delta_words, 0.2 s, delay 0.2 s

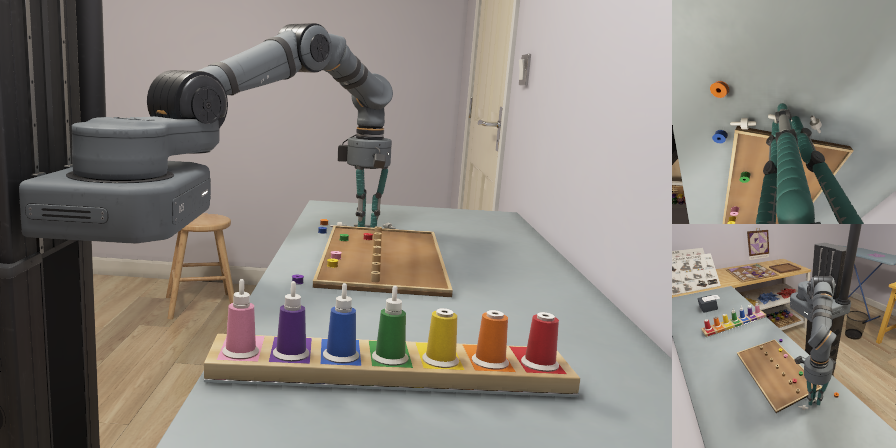R 85 320 1447, 1 100 1, 58 -1 82, 21. Base. Camera 335, 1 22 98, 100 -5 0

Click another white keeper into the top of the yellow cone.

R up 10 tipaway 0 close 21 B500500500
